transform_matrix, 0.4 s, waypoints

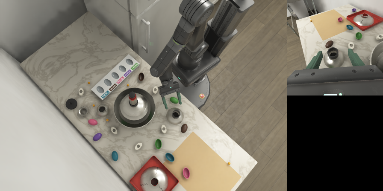R 362 192 126, 25 80 -54, 96 -29 1, 74. Camera 672 336 1266, -17 -24 -96, -81 59 0
matrix: 0.155 0.956 0.249 0.362 0.522 -0.293 0.801 0.192 0.839 0.006 -0.544 0.126; gripper: 0.074

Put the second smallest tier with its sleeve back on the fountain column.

matrix: 0.126 0.971 0.202 0.359 0.531 -0.238 0.814 0.217 0.838 0.005 -0.545 0.085
